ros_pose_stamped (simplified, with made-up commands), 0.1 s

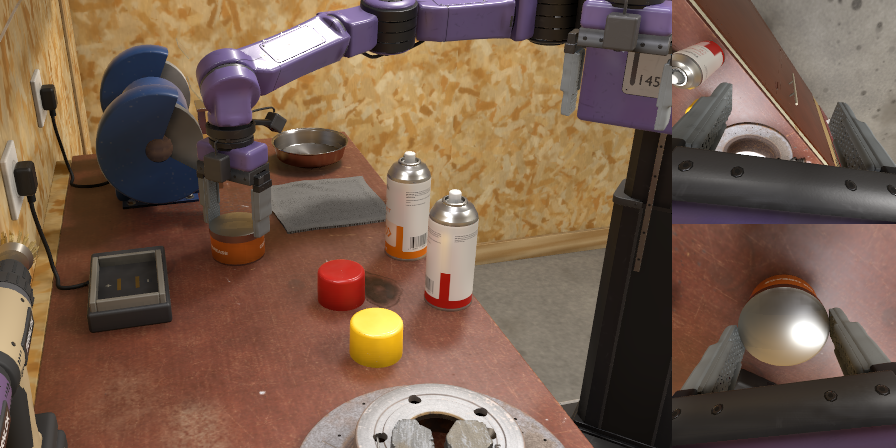R 598 -532 57, 1 0 -100, 0 100 0, 82. L 509 -37 282, 0 0 -100, 0 100 0, 94. Camera 1399 121 557, -77 -46 -44, -51 86 0
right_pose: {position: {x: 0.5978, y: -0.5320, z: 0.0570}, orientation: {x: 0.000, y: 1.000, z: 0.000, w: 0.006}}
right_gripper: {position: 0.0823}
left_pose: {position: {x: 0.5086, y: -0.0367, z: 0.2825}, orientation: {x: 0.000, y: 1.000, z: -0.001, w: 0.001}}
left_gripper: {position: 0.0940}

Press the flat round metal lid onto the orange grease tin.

right_pose: {position: {x: 0.5980, y: -0.5322, z: 0.0383}, orientation: {x: -0.001, y: 1.000, z: 0.001, w: 0.001}}
right_gripper: {position: 0.0717}
left_pose: {position: {x: 0.5109, y: -0.0385, z: 0.2814}, orientation: {x: 0.000, y: 1.000, z: 0.000, w: 0.000}}
